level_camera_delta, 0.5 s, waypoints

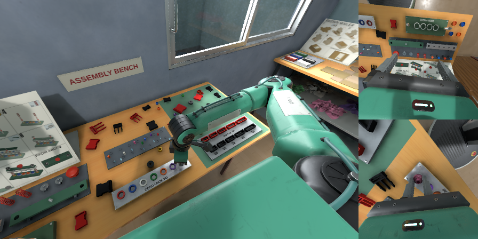R 10 542 265, 0 100 0, -9 0 -100, 23. L -503 284 55, 1 100 -1, -91 0 -42, 110. Base. Camera 570, 0 74 68, 100 0 0

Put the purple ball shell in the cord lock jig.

R498470521500489500499 L500500500500500500500 B500500500
